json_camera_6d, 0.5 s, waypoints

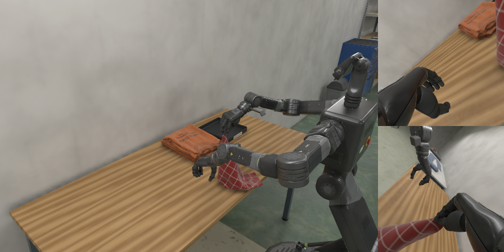R 192 35 1526, -37 86 35, -72 -4 -69, 0, tips 12 49 123, 22 45 124, 3 56 129, -13 47 121, -28 49 109. L 76 228 1356, -9 87 48, 73 38 -56, 40, tips 15 -19 124, 21 -74 126, 4 -74 126, -13 -75 122, -28 -77 109. Base. Camera 992, 2 -90 -43
{"right": {"position": [0.192, 0.035, 1.526], "rotation": [0.580, 0.510, -0.635, -0.723, -0.036, -0.689], "gripper": 0.000, "thumb": [0.012, 0.049, 0.123], "index": [0.022, 0.045, 0.124], "middle": [0.003, 0.056, 0.129], "ring": [-0.013, 0.047, 0.121], "little": [-0.028, 0.049, 0.109]}, "left": {"position": [0.076, 0.228, 1.356], "rotation": [0.674, -0.305, 0.673, 0.734, 0.381, -0.562], "gripper": 0.040, "thumb": [0.015, -0.019, 0.124], "index": [0.021, -0.074, 0.126], "middle": [0.004, -0.074, 0.126], "ring": [-0.013, -0.075, 0.122], "little": [-0.028, -0.077, 0.109]}, "base": [0.000, 0.000, 0.000]}

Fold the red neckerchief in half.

{"right": {"position": [0.179, 0.036, 1.537], "rotation": [0.562, 0.509, -0.652, -0.744, -0.035, -0.668], "gripper": 0.001, "thumb": [0.017, 0.062, 0.118], "index": [0.020, 0.038, 0.121], "middle": [0.005, 0.044, 0.123], "ring": [-0.013, 0.048, 0.121], "little": [-0.028, 0.049, 0.109]}, "left": {"position": [0.076, 0.228, 1.356], "rotation": [0.674, -0.305, 0.673, 0.734, 0.382, -0.562], "gripper": 0.040, "thumb": [0.015, -0.020, 0.124], "index": [0.021, -0.074, 0.125], "middle": [0.004, -0.074, 0.126], "ring": [-0.013, -0.075, 0.122], "little": [-0.028, -0.077, 0.110]}, "base": [0.000, 0.000, 0.000]}
